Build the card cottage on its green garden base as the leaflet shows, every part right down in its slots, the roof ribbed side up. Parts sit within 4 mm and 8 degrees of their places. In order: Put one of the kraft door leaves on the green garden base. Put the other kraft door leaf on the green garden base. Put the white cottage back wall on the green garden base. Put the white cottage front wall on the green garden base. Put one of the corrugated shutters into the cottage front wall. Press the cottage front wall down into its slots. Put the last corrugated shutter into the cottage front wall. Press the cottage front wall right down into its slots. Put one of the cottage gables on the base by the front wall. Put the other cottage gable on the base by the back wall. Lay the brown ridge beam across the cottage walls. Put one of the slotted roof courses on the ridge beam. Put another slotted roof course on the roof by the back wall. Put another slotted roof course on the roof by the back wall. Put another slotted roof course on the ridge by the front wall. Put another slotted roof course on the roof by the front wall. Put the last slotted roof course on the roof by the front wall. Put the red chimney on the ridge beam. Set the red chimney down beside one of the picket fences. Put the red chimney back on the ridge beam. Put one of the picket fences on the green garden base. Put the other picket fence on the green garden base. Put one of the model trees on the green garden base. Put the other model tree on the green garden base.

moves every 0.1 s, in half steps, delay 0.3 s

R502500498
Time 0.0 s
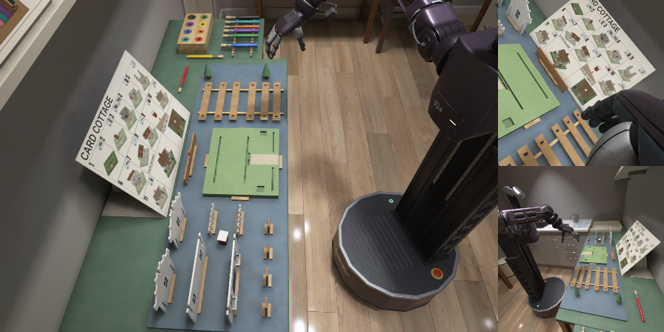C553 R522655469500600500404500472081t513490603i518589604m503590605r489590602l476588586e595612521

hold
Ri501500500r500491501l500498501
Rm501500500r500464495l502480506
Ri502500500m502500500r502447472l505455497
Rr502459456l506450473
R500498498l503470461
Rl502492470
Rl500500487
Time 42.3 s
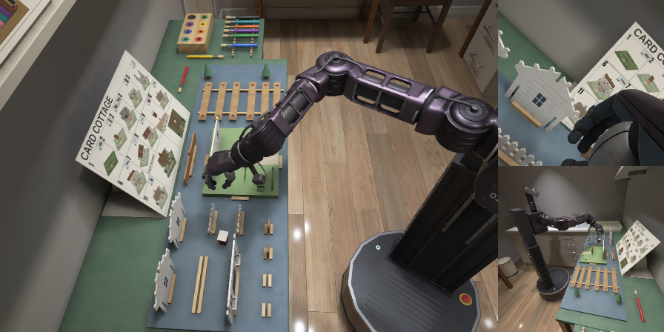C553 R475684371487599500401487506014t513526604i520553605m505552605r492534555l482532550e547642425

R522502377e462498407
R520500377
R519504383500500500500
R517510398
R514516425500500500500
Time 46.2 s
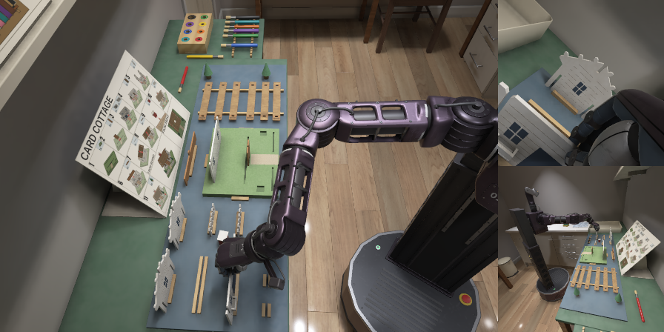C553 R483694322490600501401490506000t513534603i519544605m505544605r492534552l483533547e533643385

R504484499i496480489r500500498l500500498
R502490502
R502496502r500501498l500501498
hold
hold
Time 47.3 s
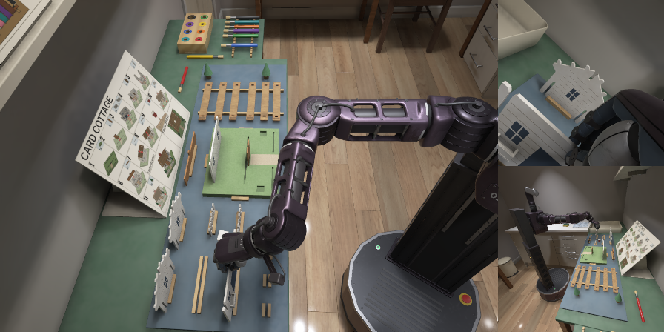C553 R483687323490600501401490506000t513534603i519545605m505544605r492536548l482534543e533638387

R508472618500498500500
R508482620500498502500
R510488620500498502500
R510490618
R510490620500498500500
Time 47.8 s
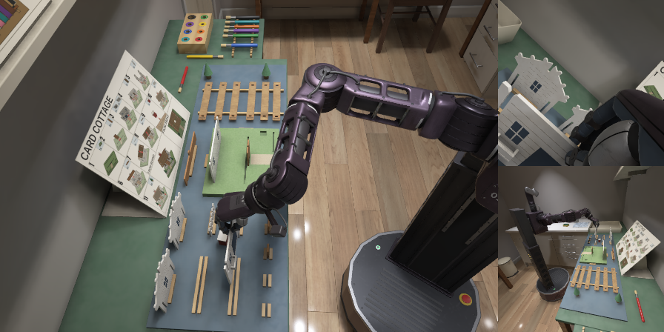C553 R484677346489599500401489505000t513534603i519545605m505544605r492536548l482534543e539636411

R508490620e561538583
R508490622500498502500e568526578
R508490620e569510570
R508488618e570498563
R508490620500500502500e573480561
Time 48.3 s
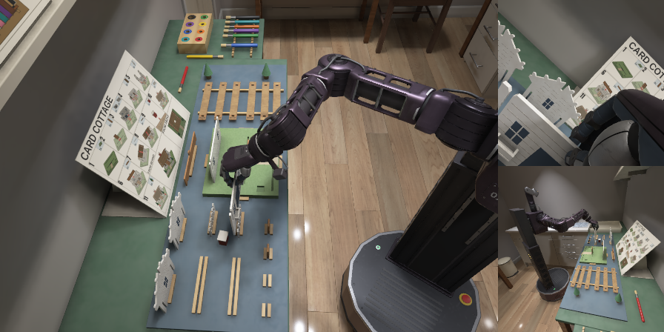C553 R485674375488599499401488503000t513534603i519545605m505544605r492536548l482534543e554646433

R508494618500498502500e572478553
R509500616e570490545
R510518598500498502500e558504533
R511536575e544512523
R509542541
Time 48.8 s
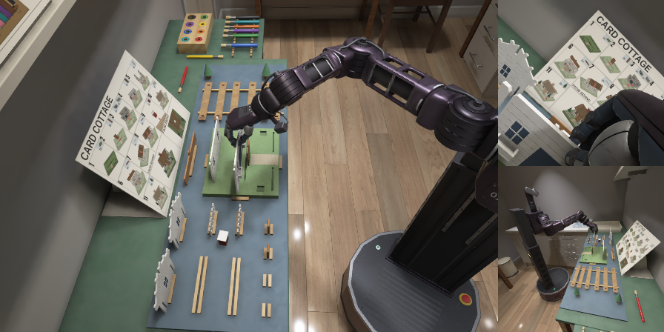C553 R487673405486599499401486502000t513534603i519545605m505544605r492536548l482534543e571644447

R507536515
R506540499
R508548497
R508546497
R506538497
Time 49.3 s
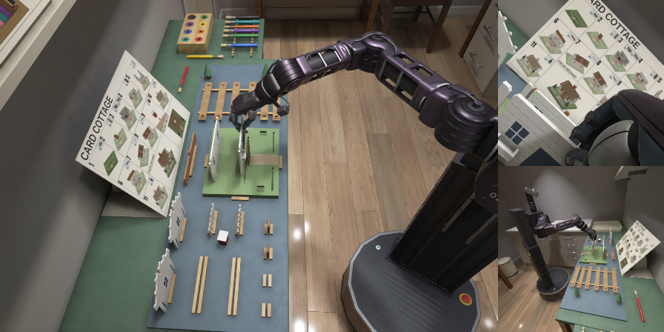C553 R489681419486599499401486501000t513534603i519545605m505544605r492536548l482534543e578646450

R503522495
hold
hold
R502498498
hold
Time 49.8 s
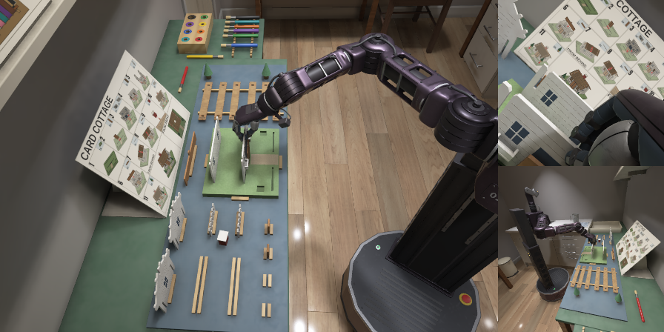C553 R490690418486599499401486501000t513534603i519545605m505544605r492536548l482534543e579647450

hold
hold
R499500496
R499500494
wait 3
R502500498
R502502498
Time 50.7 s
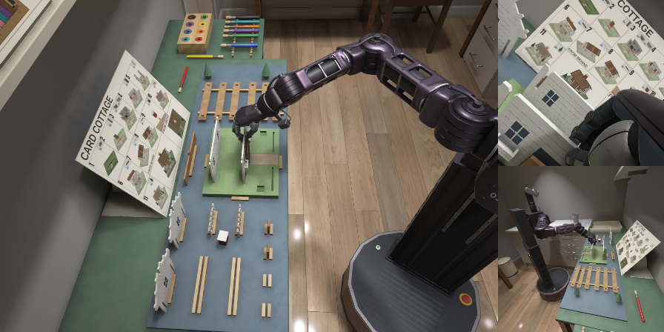C553 R490690418486599499401486501000t513534603i519545605m505544605r492536548l482534543e579647450

R504506497t504533479i495479489r499501499l500501500
R502510498
R502512498
R502512498
hold
hold
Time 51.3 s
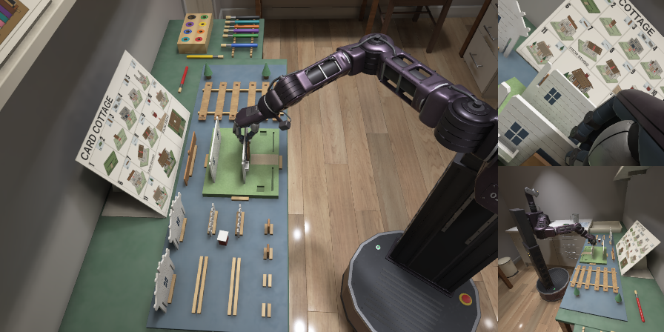C553 R490691418486599499401486501000t513534603i520545605m505544605r491537547l482535543e579647450

hold
hold
R500506502498500500500
R500508502496502499500
R500508502496502499500
hold
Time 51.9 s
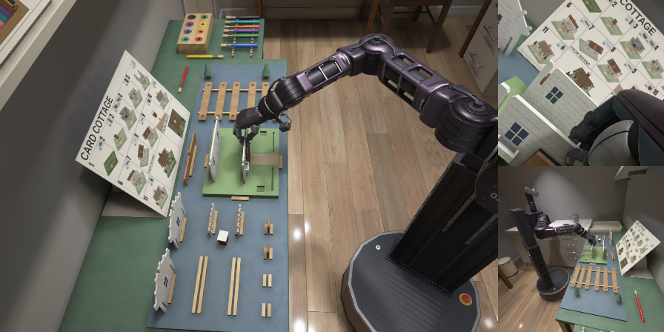C553 R490692418485599499401485501000t513534603i520545605m505544604r491537547l482535543e579647450

hold
R500508502498502498500
R500510502496502499500
hold
hold
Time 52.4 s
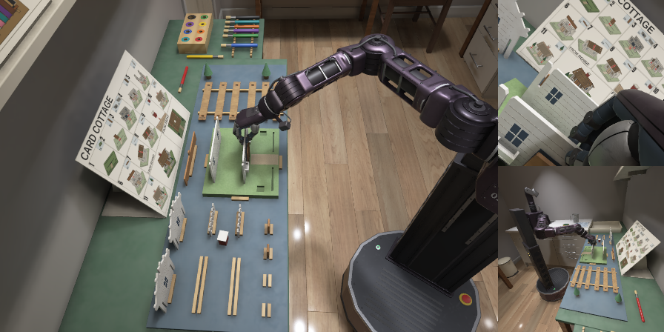C553 R490692418485599497401485502000t513534603i520545605m505544604r491537547l482535543e579648451

R500504500500500500500
hold
hold
Rt502518492i497489495m500491495
Rt500501500i500499500m500499500
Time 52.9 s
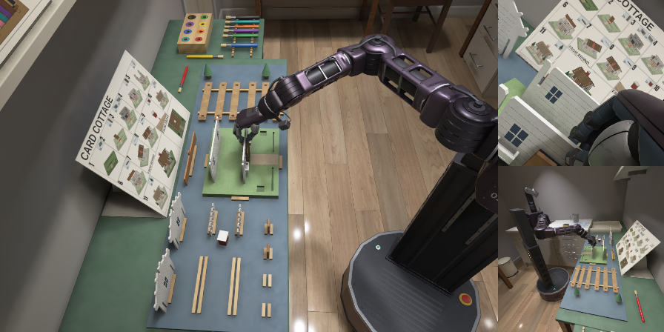C553 R490692418485599495401485503000t513534603i520545605m505544604r491537547l482535543e580648451

Rt500498500i500502500m500502500
Rt499497500i500504500m499504500
Rt499494500i500508500m500507500r500500501l500500501
Rt499493500i499507499m499507500r500498504l501497503
Rt500496500i499504499m500504500r500499503l500499503
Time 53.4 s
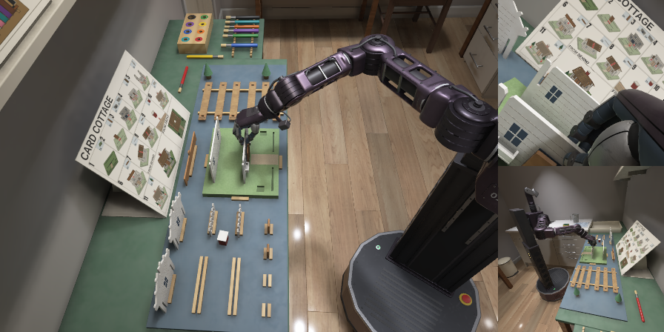C553 R490693418485599495401486503002t513532604i521546606m506546605r491537547l482535543e580648451

Ri500501500r500498505l501499505
Rr500500503
Rr500500503l501499503
Ri500499500r500500502
Rl500500501
